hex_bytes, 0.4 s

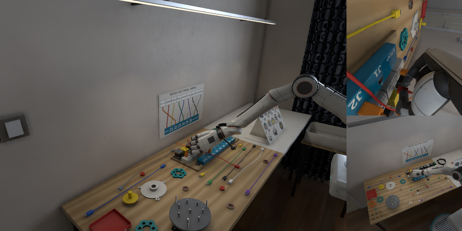R 119 653 1154, -62 55 57, -66 4 -75, 2, tips 23 50 155, 26 80 158, 10 65 88, -14 61 79, -31 60 72. Base. Camera 717, 0 35 94, 100 -1 0

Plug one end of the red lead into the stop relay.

75F7FD799800800800FFF7FB7EC80E7FA81880E800800800800800800800800800800800800
